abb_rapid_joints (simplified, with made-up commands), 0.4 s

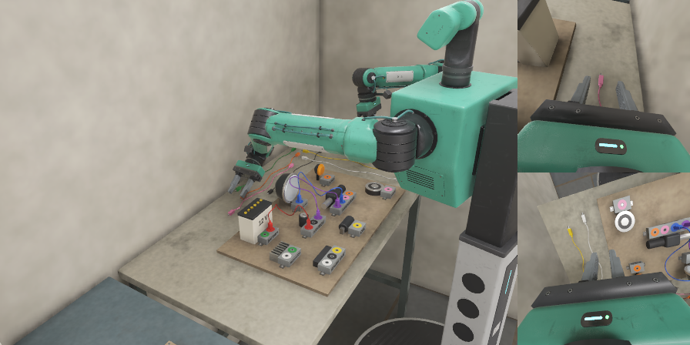R joints 81 49 -78 121 -82 103 -116, 441 -202 1073, -21 -3 -98, -16 99 0, 22. L joints 88 12 -128 59 79 -102 -32, 681 295 920, -15 80 -57, 98 18 -1, 50. Torso joints 713. Base. Camera -471 1164 1740, 68 -58 -46, -67 -74 -6
T_ROB_R: MoveAbsJ [81.0,48.7,-78.3,121.4,-81.7,102.6,-115.6], v10, fine, tool0;
T_ROB_R: g_MoveTo 21.8;
T_ROB_L: MoveAbsJ [87.7,12.3,-128.4,59.3,79.3,-102.4,-31.6], v10, fine, tool0;
T_ROB_L: g_MoveTo 49.8;
Set_torso [713.0];
Set_base [0.0,0.0,0.0];

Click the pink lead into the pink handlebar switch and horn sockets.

T_ROB_R: MoveAbsJ [81.0,48.7,-78.3,121.5,-81.7,102.6,-115.5], v10, fine, tool0;
T_ROB_R: g_MoveTo 22.4;
T_ROB_L: MoveAbsJ [85.5,12.0,-128.7,57.8,77.9,-100.8,-31.4], v60, fine, tool0;
Set_base [0.1,-0.1,0.0];
